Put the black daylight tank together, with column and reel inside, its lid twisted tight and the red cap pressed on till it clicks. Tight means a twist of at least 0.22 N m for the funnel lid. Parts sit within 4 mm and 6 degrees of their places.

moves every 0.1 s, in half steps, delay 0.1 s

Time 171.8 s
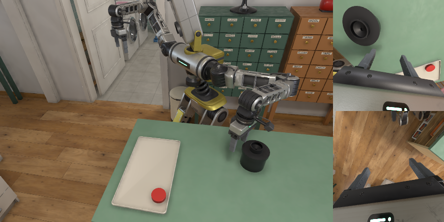C539 R423631568500600500555500417110e464586626 L557666398496600500427497432069e616627444

L391502463502468504500
L393502463500468506503
L393502463500468506500
L393506463502468504500
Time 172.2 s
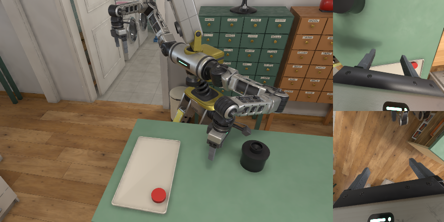C539 R423631568500600500555500417110e464586626 L533666390493600500446496416072e599633427

L395522463502466504500
L401542465502466506500
L407554468502468506500
L409558468502470504503e422522484
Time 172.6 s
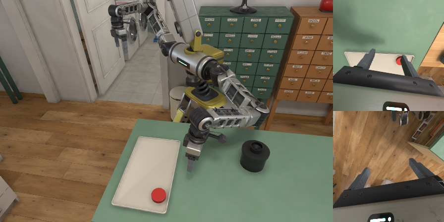C539 R423631568500600500555500417110e464586626 L511673382490599500469497405072e578641417

L407560468502468504500e416520488
L407558466502468506500e414520494
L411558468502470506500
L419554470502472504500
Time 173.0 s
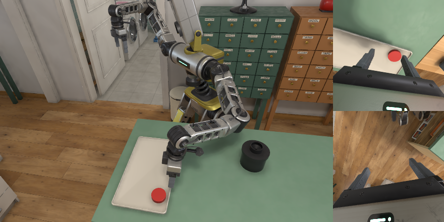C539 R423631568500600500555500417110e464586626 L491685375487599500492499400075e559646414

L439542476502478504500
L460526483500486502500
L482512490498492502500
hold
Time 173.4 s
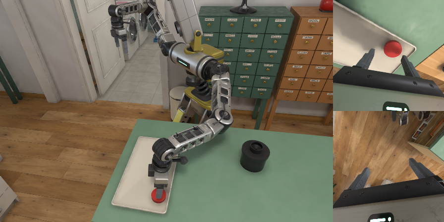C539 R423631568500600500555500417110e464586626 L479693371485599500506501400075e544648416

hold
hold
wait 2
L498500500
hold
